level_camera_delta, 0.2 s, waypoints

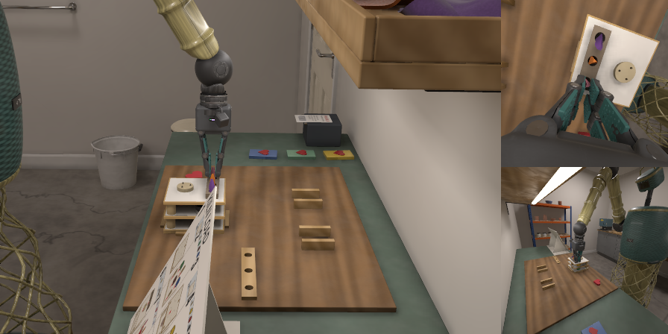R -78 535 1305, -1 99 -13, -100 -1 -3, 10. Base. Camera 660, 1 38 93, 100 -2 0

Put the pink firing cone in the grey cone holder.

R500502500500499499512 B500500500
